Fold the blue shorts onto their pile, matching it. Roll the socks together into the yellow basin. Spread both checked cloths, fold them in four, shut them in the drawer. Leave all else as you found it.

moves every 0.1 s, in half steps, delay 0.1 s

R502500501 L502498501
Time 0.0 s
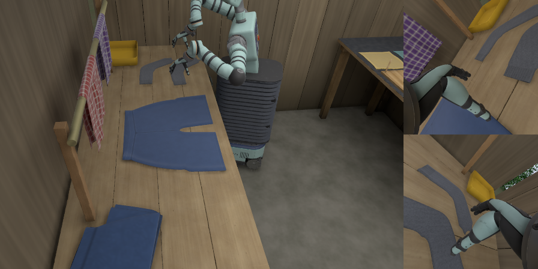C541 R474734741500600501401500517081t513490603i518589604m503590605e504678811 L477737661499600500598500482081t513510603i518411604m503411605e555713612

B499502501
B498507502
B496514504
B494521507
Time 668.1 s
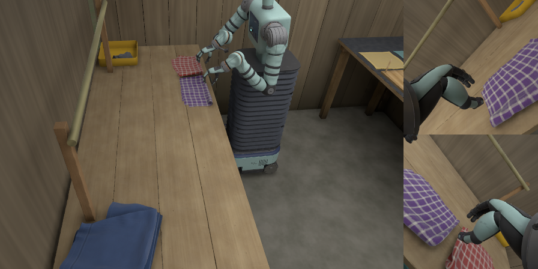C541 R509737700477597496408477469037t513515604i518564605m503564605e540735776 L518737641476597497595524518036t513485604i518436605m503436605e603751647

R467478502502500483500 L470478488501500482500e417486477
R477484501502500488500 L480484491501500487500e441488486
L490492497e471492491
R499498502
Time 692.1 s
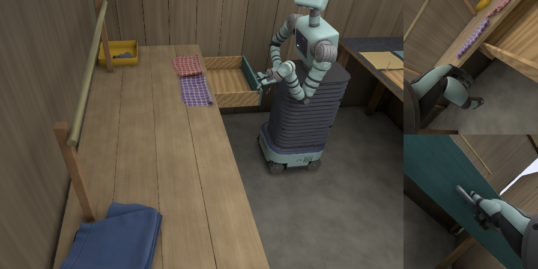C541 R607805751441581491420441488000t553582566i519540549m504539547e653763830 L602761653488599498598512517036t513485604i518436605m503436605e673778666

Ri500501496m500502496
Ri500499505m500498506
Ri499505525m500504528
Ri500525538m500528545
Rt501498501i500527531
Ri500520514m500524517
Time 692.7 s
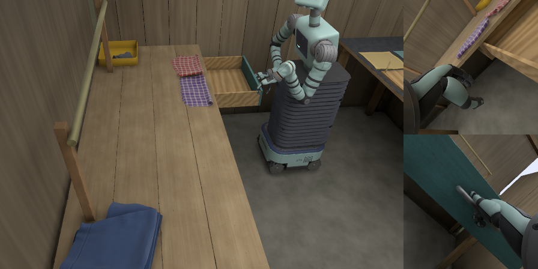C541 R608805751441580491421440488000t552582566i518551581m504549584e654764830 L603761653488599498598512517036t513485604i518436605m503436605e673778666

Rt502497502i501511503m500515505
Rt504496503m500514503
Rt504496503m500517503
Rm500519502
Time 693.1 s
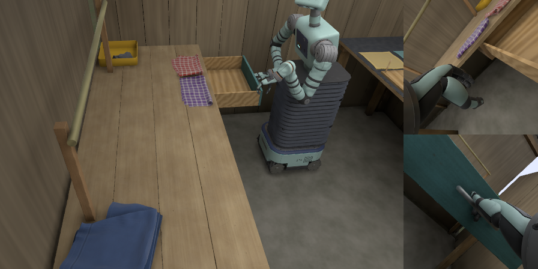C541 R609805751440580491421440489000t551583565i519566588m504561592e655764830 L603761653488599498598512517036t513485604i518436605m503436605e673778666

Rt505495504i500501501m500520502
Rm500520502
R493506501t505495504m500521501
R496506500t505494504m500522501
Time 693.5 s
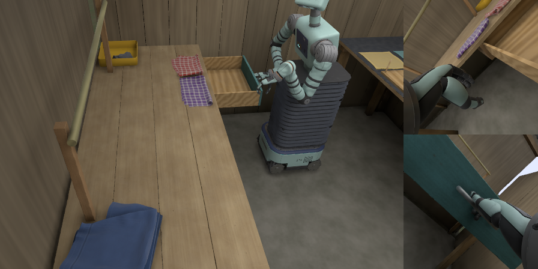C541 R610805751440580491421439489000t552582566i519568588m504565592e655764830 L603760653488599498598512517036t513485604i518436605m503436605e673778666

R497506501t505494504m499522501
R497506501
R497506501t506494505m499519500
R499506502
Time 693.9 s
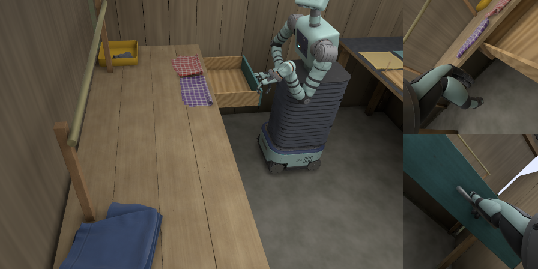C541 R611805752440579491421439489000t553581566i519568588m504571593e656764830 L603760653488599498598512517036t513485604i518436605m503436605e673778666

R499506502t505493505m500516500
R501506503t505493505m500513500
R502506501m500510501
R502506501t503495504m500505501
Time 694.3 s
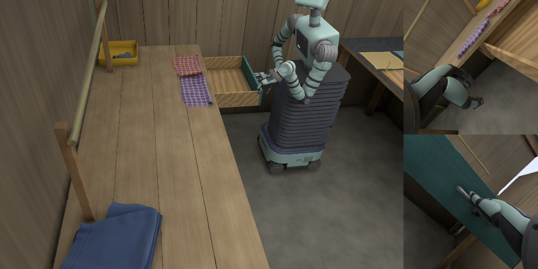C541 R612805752440579491421439489000t556579568i519568588m504580594e657764831 L603761653488599498598512517036t513485604i518436605m503436605e673778666

R504506500t504494504m500503500
R506506501m501500500
R506506501t503495503m501497500
R506506501m500491499
